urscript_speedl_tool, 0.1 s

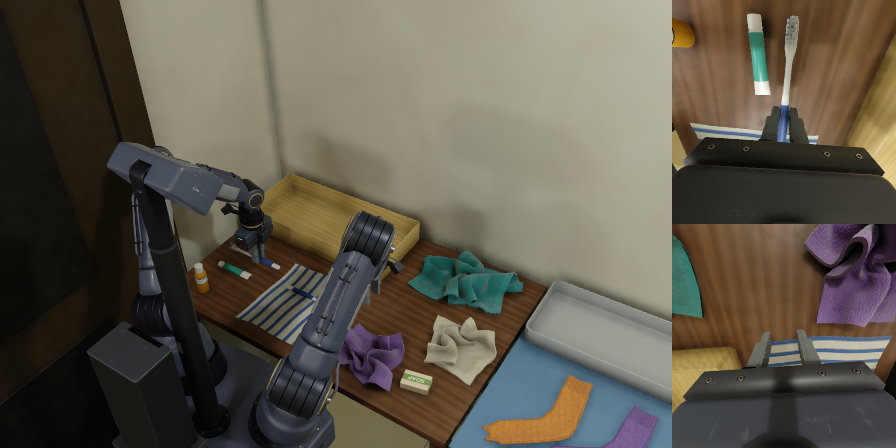R 27 1304 1322, 0 100 0, -57 0 -82, 36. L -293 1319 1510, 0 100 0, 57 0 82, 13. Base. Camera 1376, -3 63 78, 100 5 0

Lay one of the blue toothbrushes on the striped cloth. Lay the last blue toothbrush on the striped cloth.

speedl(in_tool([0.000, 0.000, 0.000, 0.00, 0.00, 0.00]), a=5) # right
rq_move(171) # right
speedl(in_tool([-0.039, -0.011, -0.003, 0.00, 0.00, 0.00]), a=5) # left
rq_move(231) # left
set_base([0.000, 0.000, 0.00])
